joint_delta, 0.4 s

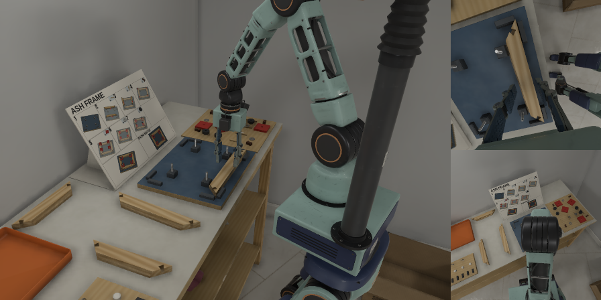R joints 10 26 -3 121 3 33 -121, 427 -87 71, 0 0 -100, -96 -26 0, 50. Torso joints 402. Base. Camera -246 847 772, 51 -70 -50, -79 -61 4

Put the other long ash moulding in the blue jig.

R278483412475552551922497 B500500500
